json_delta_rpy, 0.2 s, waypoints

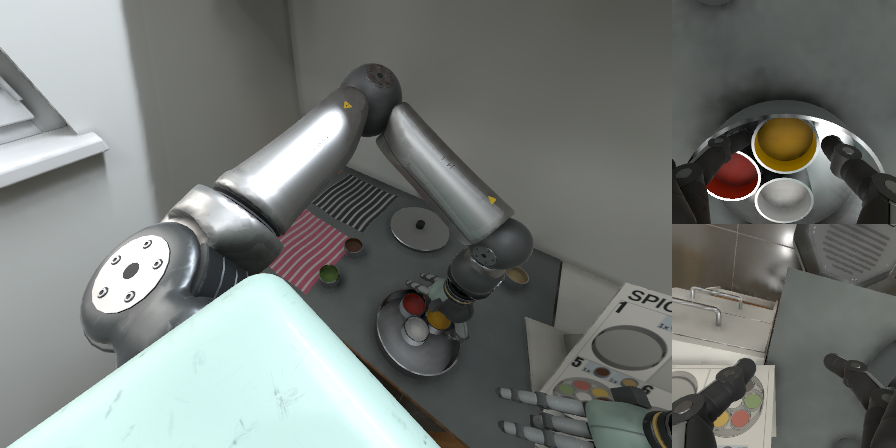R 364 -220 895, 1 0 -100, -42 91 0, 61, tips 0 -35 145, 23 103 129, 0 44 147, -23 103 128. L 430 19 824, 7 -3 -100, -42 -91 0, 63, tips 0 43 145, 23 -104 128, 0 -37 147, -23 -101 131. Base. Head 45 48. Camera 110 55 1388, 47 47 -74, 71 -71 0

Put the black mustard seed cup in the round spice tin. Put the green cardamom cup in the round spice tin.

{"right": {"position": {"x": 0.0, "y": -0.1, "z": 0.0}, "grip": 0.49, "thumb": {"thumb_x": 0.0, "thumb_y": -0.1, "thumb_z": -0.1}, "index": {"index_x": 0.0, "index_y": -0.5, "index_z": 0.4}, "middle": {"middle_x": 0.0, "middle_y": 0.5, "middle_z": 0.6}, "ring": {"ring_x": 0.0, "ring_y": -0.5, "ring_z": 0.7}}, "left": {"position": {"x": 0.3, "y": -0.1, "z": 10.8}, "grip": 0.49, "thumb": {"thumb_x": 0.0, "thumb_y": 0.1, "thumb_z": 0.1}, "index": {"index_x": 0.0, "index_y": -0.1, "index_z": -0.1}, "middle": {"middle_x": 0.0, "middle_y": 0.5, "middle_z": -0.3}, "ring": {"ring_x": 0.0, "ring_y": -2.9, "ring_z": -2.4}}}
